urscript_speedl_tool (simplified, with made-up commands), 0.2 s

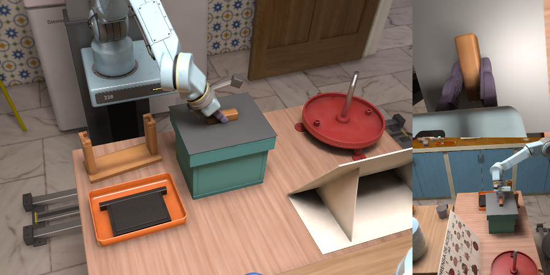R 56 675 821, 56 81 18, 32 -1 -95, 25. Base. Camera 878, 1 67 74, 100 -2 0

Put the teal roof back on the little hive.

speedl(in_tool([-0.012, 0.000, 0.021, 0.00, 0.00, 0.00]), a=5)
rq_move(251)
set_base([0.000, 0.000, 0.00])
